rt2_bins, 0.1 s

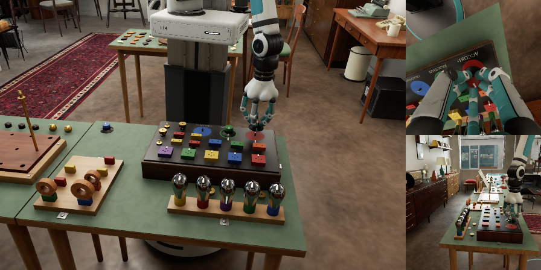R 332 345 129, 0 0 -100, 91 42 0, 20, tips 0 -18 146, 17 -5 146, 11 15 147, -11 15 146, -17 -6 146. Base. Camera 1265 424 633, -82 -23 -53, -29 96 3

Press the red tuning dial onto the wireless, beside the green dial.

0 128 128 128 128 128 128 247 128 128 128 128 128 128 128 128 128 128 128 128 128 128 128 128 128 128
